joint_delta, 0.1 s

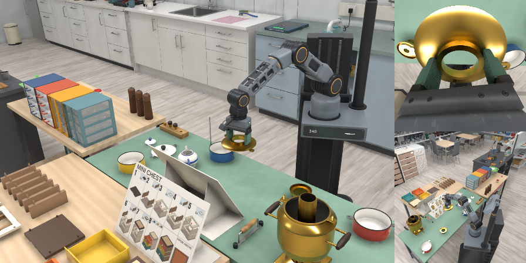R joints 40 43 75 0 61 -22, 483 -359 988, 0 0 -100, -32 -95 0, 75. Torso joints 539. Base. Camera 2007 -72 1816, -85 -26 -45, -27 96 -6

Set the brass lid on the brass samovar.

R508502411500587557490 B500500500
